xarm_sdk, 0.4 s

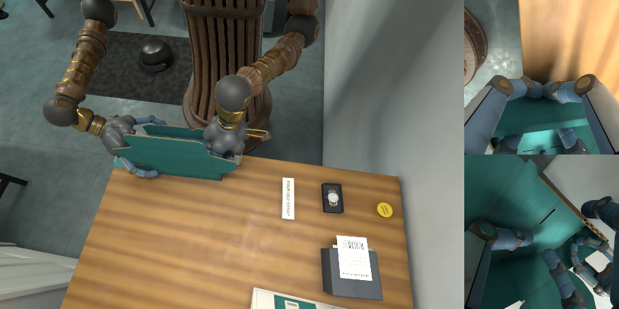R 622 -83 837, -1 75 -67, 0 67 75, 25, tips 0 -30 175, 84 0 179, 0 15 179, -78 3 178. L 605 132 833, 14 -12 -98, 68 73 1, 13, tips 0 15 174, 12 3 173, -1 -18 171, -16 -2 173. Base. Camera 881 234 1531, -38 -10 -92, -17 98 -4
right.set_servo_cartesian([622.1, -82.9, 836.5, 131.8, -0.2, -179.8])
right.set_gripper_position(108)
right.move_thumb(0.0, -29.6, 175.3)
right.move_index(84.4, 0.0, 179.0)
right.move_middle(0.1, 14.9, 179.3)
right.move_ring(-78.5, 2.6, 178.2)
left.set_servo_cartesian([605.4, 132.3, 833.3, 179.3, 10.6, 136.7])
left.set_gripper_position(57)
left.move_thumb(0.0, 14.8, 174.2)
left.move_index(12.3, 3.4, 173.1)
left.move_middle(-1.2, -18.0, 171.5)
left.move_ring(-16.3, -2.4, 172.8)
base.move(0.0, 0.0, 0.0)

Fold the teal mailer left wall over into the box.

right.set_servo_cartesian([621.2, -80.3, 829.7, 131.0, -0.4, -179.7])
right.set_gripper_position(220)
right.move_thumb(0.0, -56.0, 183.5)
right.move_index(76.7, 4.3, 180.8)
right.move_middle(0.1, 15.5, 179.3)
right.move_ring(-73.0, 1.7, 178.2)
left.set_servo_cartesian([607.9, 130.0, 825.6, 178.6, 10.2, 136.3])
left.set_gripper_position(0)
left.move_thumb(0.0, 4.6, 167.8)
left.move_index(-1.6, -3.6, 164.0)
left.move_middle(2.4, -8.2, 165.5)
left.move_ring(-7.4, 4.0, 167.8)
base.move(0.0, -0.1, 0.0)
